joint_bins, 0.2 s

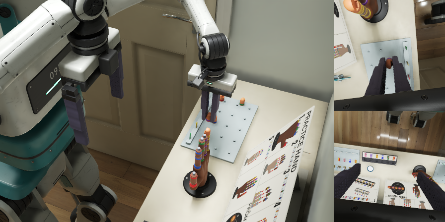R joints 143 30 -97 87 -44 111 -117, 360 -139 477, 0 0 -100, 0 100 0, 128. L joints 109 49 -113 102 -80 79 -41, 465 255 146, 0 0 -100, -100 0 0, 15. Torso joints 371. Base. Camera 729 -650 1094, -29 65 -70, 92 40 -1

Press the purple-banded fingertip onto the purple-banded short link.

128 128 128 128 128 128 128 255 136 111 139 119 140 141 137 1 128 128 128 128
